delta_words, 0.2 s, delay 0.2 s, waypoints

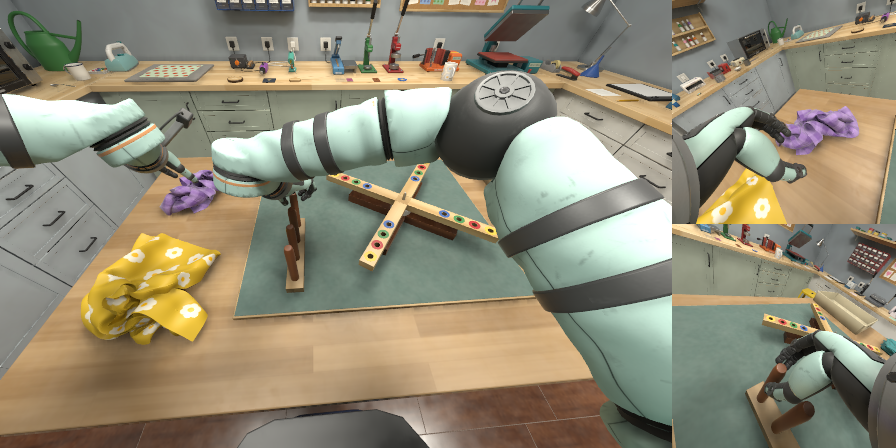R -89 334 386, -22 93 30, 82 0 58, 28, tips 13 19 104, 20 60 105, 6 60 105. L -328 291 409, 19 90 40, 90 0 -43, 43, tips 12 -12 105, 20 -67 106, 5 -67 105. Base. Head -5 37. Camera 456, 1 73 68, 100 -2 0

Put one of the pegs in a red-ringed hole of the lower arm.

R down 8 near 1 ccw 1 close 14t500507500i500491500m500493500 L left 1 open 1i500499500m500499500 B500500501 E500499
